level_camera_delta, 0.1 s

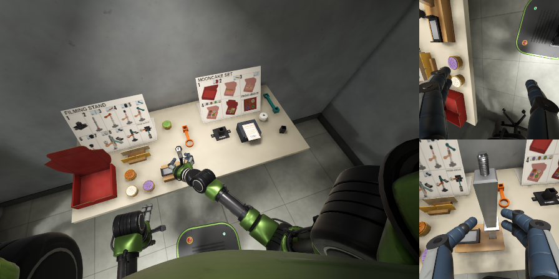R -144 805 368, -24 57 78, 95 0 30, 41, tips 0 -30 145, 12 29 147, -12 29 147. L -254 842 76, -8 92 38, 19 39 -90, 126, tips 0 75 145, 12 -74 147, -12 -74 147. Camera 1806, 0 86 51, 100 0 0

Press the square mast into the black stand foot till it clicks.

R498506508500499500501t500500501i500500500m500500500 L500500500i500500500m500500500
